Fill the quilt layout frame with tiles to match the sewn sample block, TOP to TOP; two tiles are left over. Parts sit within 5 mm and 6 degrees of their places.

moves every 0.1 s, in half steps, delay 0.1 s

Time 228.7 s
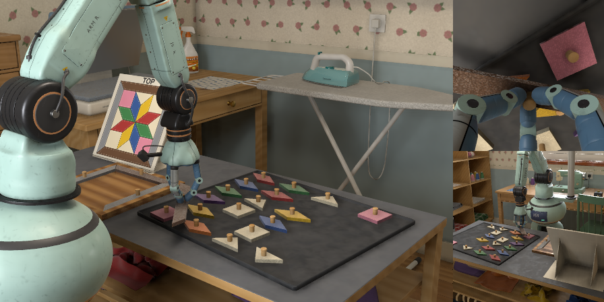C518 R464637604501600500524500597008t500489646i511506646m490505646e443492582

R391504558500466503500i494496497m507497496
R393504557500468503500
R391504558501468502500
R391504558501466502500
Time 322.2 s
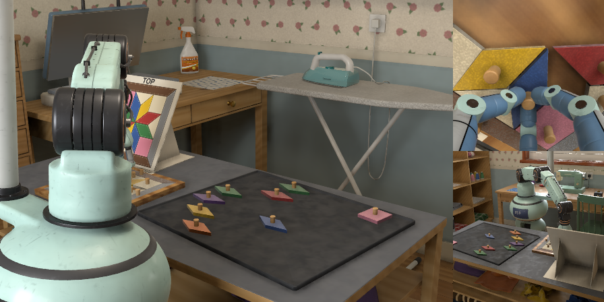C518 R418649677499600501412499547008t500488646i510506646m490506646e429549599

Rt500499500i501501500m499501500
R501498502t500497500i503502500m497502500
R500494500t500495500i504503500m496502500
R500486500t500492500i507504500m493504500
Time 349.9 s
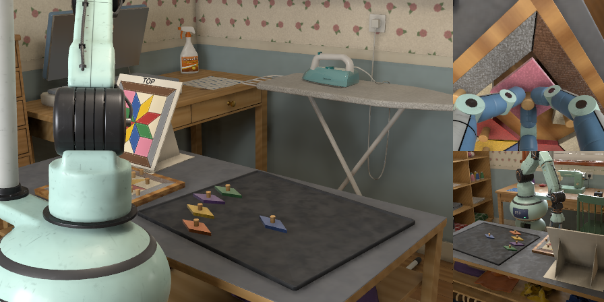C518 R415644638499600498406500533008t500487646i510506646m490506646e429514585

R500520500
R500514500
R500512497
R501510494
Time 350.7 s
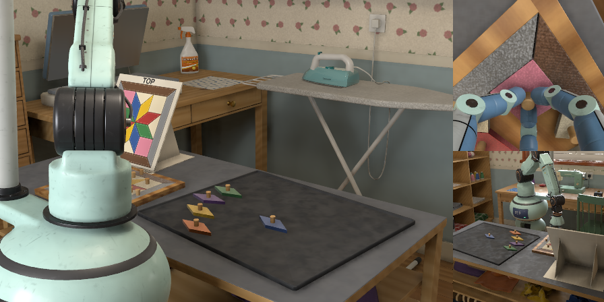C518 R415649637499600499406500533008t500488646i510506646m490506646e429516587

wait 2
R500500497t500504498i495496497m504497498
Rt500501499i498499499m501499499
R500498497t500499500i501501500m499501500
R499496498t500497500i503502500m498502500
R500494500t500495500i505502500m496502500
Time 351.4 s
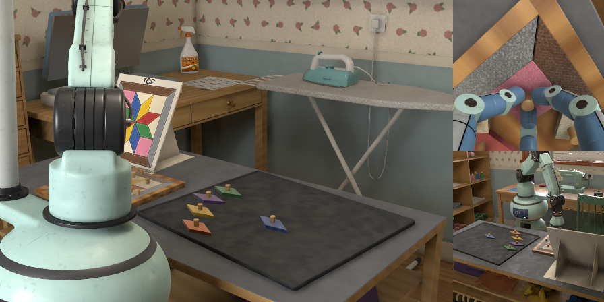C518 R415649637499600499406500533011t500487646i510507646m488507646e429516587

R500486500t500493500i507503500m495503500
R504478499t500495500
R520468493
R540462483500502500500
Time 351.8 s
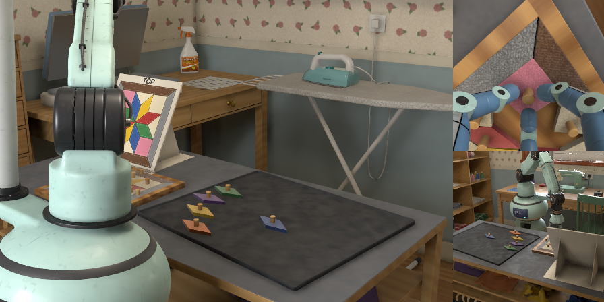C518 R417644636499600499406500533024t500480646i517510646m483510646e430512584

R575470470500506500500
R605482458500510500500
R619490453500510500500
R621494452500510500500
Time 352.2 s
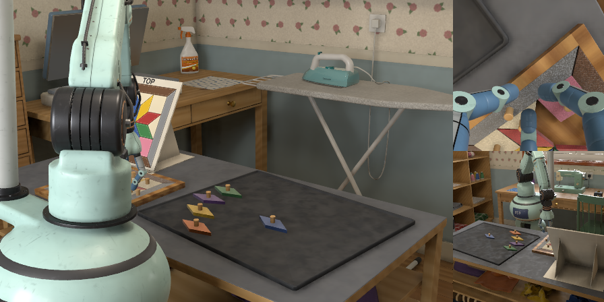C518 R434639629499600499407499538025t500480646i518510646m482510646e439506580

R621496452499510498500
R619496453499510498500
R619498453500508497500
R619500453500508497500
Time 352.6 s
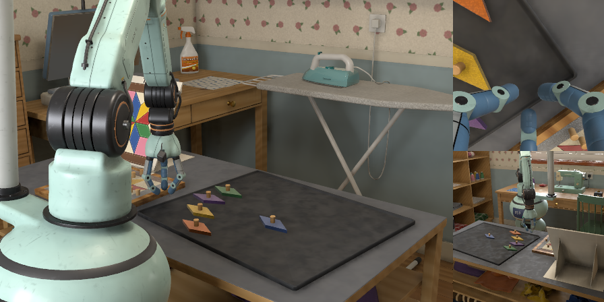C518 R464638617499600500411499545025t500480646i518510646m482510646e457500573

R621502452499510498500
R619504453499510498500
R619506453499510498500
R620508454500510497500
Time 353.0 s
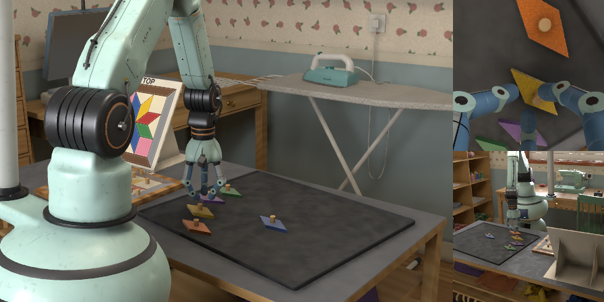C518 R490639607498600500414499552025t500480646i518510646m482510646e472501567

R620510454500510497500
R617512454499510498500
R602512460499508498500
R587510466500506497500
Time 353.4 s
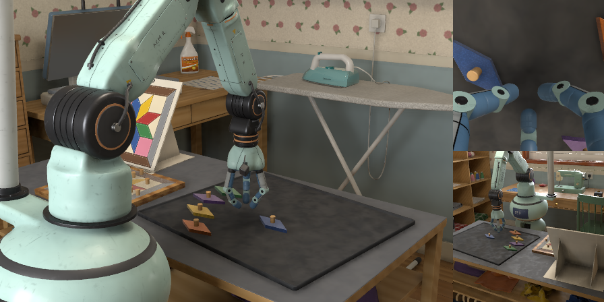C518 R513641598498600500418499557025t500480646i518510646m482510646e483503563

R564508476500506497500
R543506484
R520504493
R506500498
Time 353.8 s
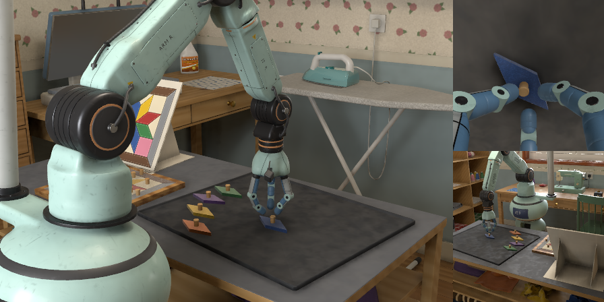C518 R526643593499600501420499560025t500480646i518510646m482510646e491507559

hold
hold
R502514503
R506524505497500500500
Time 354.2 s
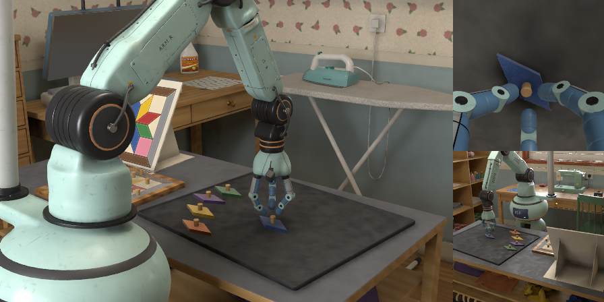C518 R526643593500600501420499559025t500480646i518510646m482510646e491507559

R505526504
R503522500t500503501i497499501m504498500
R500516500
R499510498t500504500i496498500m504497500
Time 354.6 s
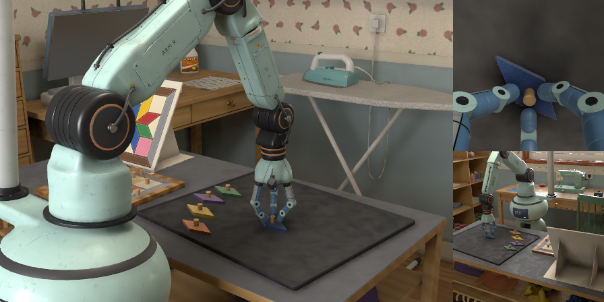C518 R527649593500600499420500560021t500482647i516509647m485509647e493512562

Rt500505500i495497500m504497500
Rt500503500i497498500m502499500
Rt500504499i495497498m504498498
Rt500502500i498499500m502499500
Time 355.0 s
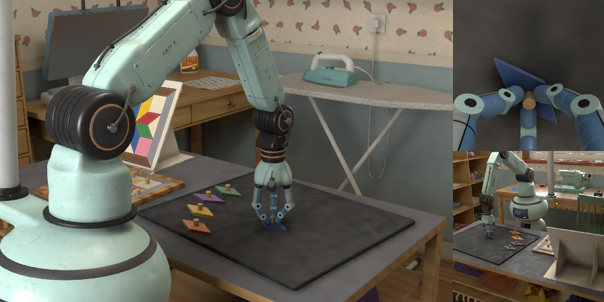C518 R526649593500600499420500560012t500486647i512507647m488507646e493512562

Rt500503499i496498498m504498498
Rt500506497i492496496m508496496
Ri492495495m508495496
R500494500t500506497i492495496
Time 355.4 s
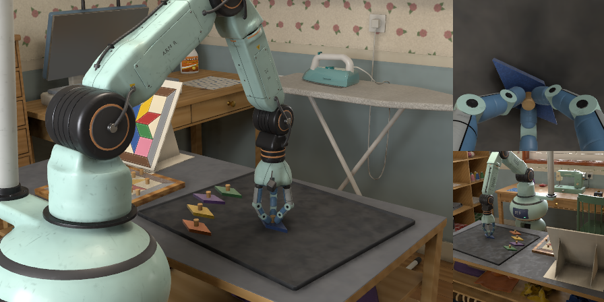C518 R526649593500600499420500560008t500488646i510506646m490506646e493512562

R498484501t500505498
R486466508500504500500
R467454516500508500500
R434458531500514500500i493496496
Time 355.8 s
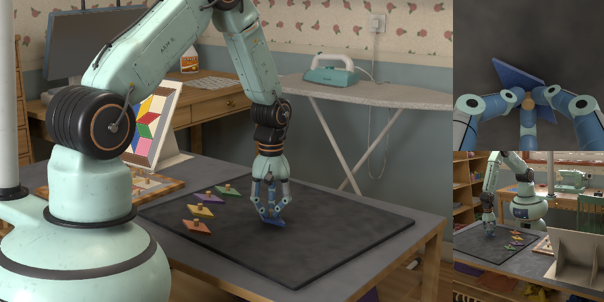C518 R524644594500600499421500561008t500488646i510505646m490506646e491509561

R401474548500522500500
R387486555500524500500
R385492557501524502500
R387494555501526502500
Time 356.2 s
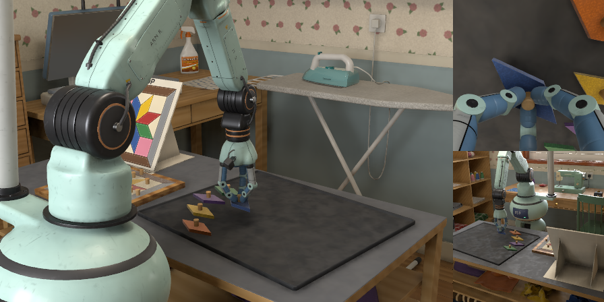C518 R500638606501600499433501574008t500488646i510505646m490506646e476502566

R386496554501526502500
R382496556501526502500
R382498556501526502500
R387500555500524503500
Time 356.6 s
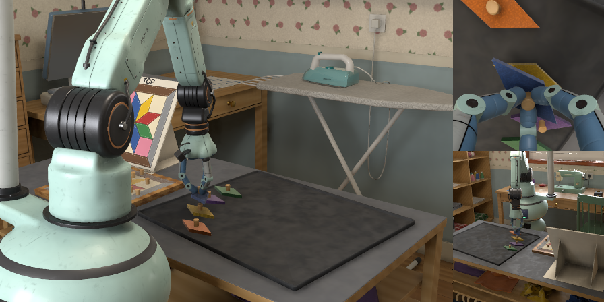C518 R474637618501600500449501586008t500488646i510505646m490506646e462501572

R385502557501524504500
R385502557502526503500
R384504558501526502500
R385506557501526502500
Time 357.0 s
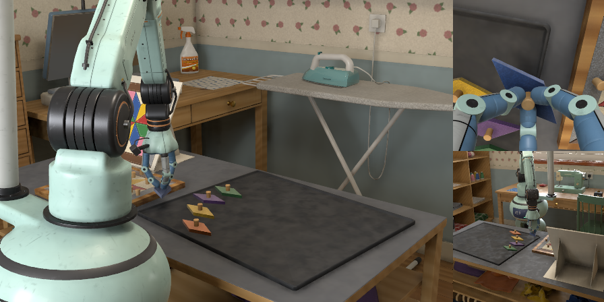C518 R449638631501600500466501594008t500488646i510505646m490506646e448505579

R384508558501526502500
R387508555501524502500
R390508556501524502500
R401508550501522502500
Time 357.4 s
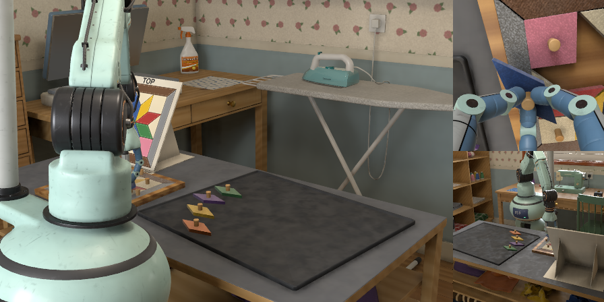C518 R427639642501600500483500599008t500488646i510505646m490506646e437510583

R418508540501518502500
R440506529501514502500
R460504519501508502500
R480500510501504502500
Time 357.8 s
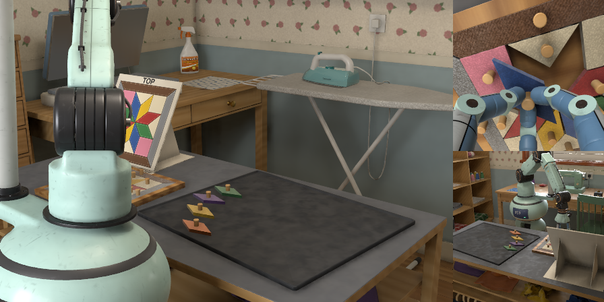C518 R410641650501600500496500600008t500488646i510505646m490506646e427518587

hold
hold
hold
R501510502498500501500
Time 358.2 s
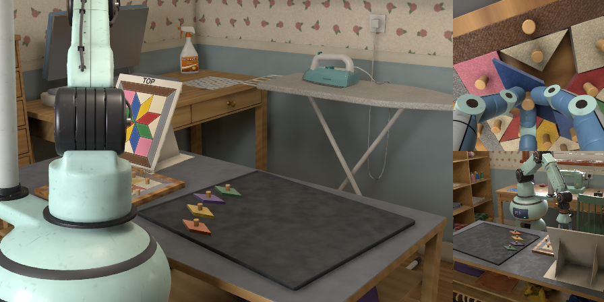C518 R409641650500600500497500600008t500488646i510505646m490506646e425519588

R501522502497500500500
R501526502
R501522502
R501516502m508497496
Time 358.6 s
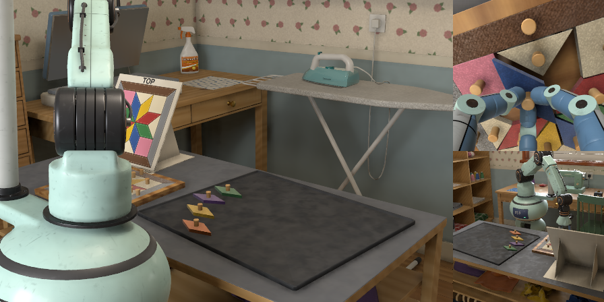C518 R409645651501600499497501600008t500488646i510505646m490506646e425523590

R500516500
R499512498500502500500
R498510497
hold
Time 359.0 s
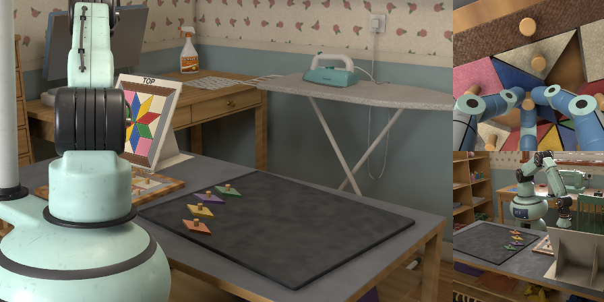C518 R409648650501600499498501600008t500488646i510506646m490506646e425525591

R499502498
hold
hold
R500502497
Rt500504498i495497497m506497497
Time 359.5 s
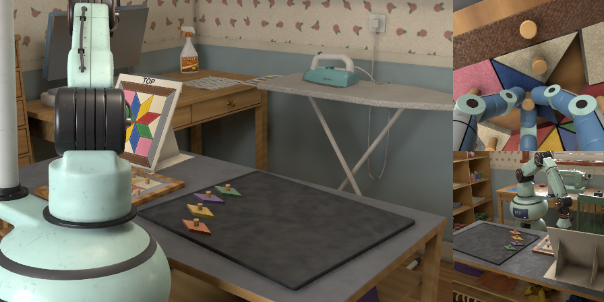C518 R408649650501600499498501600008t500488646i510506646m490506646e425525591

Rt500501499i498499499m502499499
R500498500t500499500i501500500m499500500
R500496500t500497500i503502500m497502500
R500494500t500495500i504503500m496503500
R500486500t500493500i506504500m494504500
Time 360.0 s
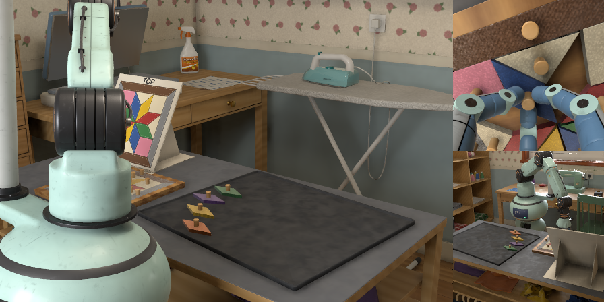C518 R409648650501600499498501600011t500486646i512506646m488507646e425524590

R503478500
R520468500
R544462500500498500500
R582468500500494500500
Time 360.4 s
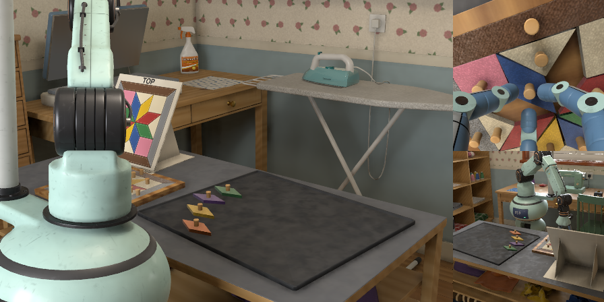C518 R410644650501600499498501600024t500479646i517510646m483510646e426521589

R614480501500492500500
R629490500500492500500
R630492502500492500500
R626496500499492498500
